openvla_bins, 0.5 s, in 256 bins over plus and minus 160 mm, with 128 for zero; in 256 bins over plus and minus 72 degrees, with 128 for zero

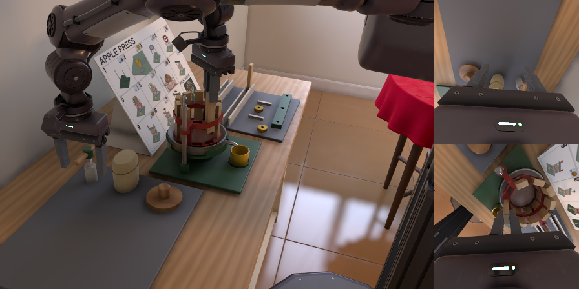R -15 -121 1006, -5 84 55, -59 -46 66, 11. L -275 42 843, -5 83 55, -97 -17 17, 74. Base. Camera 663, 5 -84 -55

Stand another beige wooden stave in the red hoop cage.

127 157 147 128 128 128 19 128 128 128 128 128 128 171 128 128 128
